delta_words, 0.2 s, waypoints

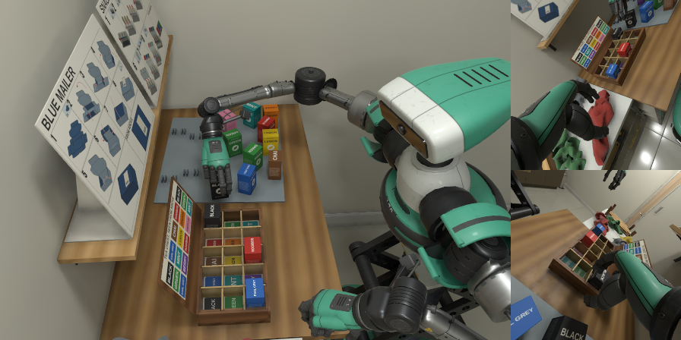R -99 888 910, 3 99 -15, 20 -15 -97, 56, tips 15 12 124, 24 82 125, 6 82 125, -10 40 66, -21 39 59. L 137 783 410, 0 100 0, 85 0 -53, 60, tips 15 -9 125, 24 -84 126, 6 -84 125, -10 -40 66, -21 -39 59. Base. Camera 1026, -1 68 74, 100 1 0

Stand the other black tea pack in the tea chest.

R left 16 down 6 away 51 tipaway 0 close 1t500499500i500500500m501500500r500500499l500500500 L away 1 cw 1 open 1t500500500i500500500m500501500r500500499l500500500 B500500500
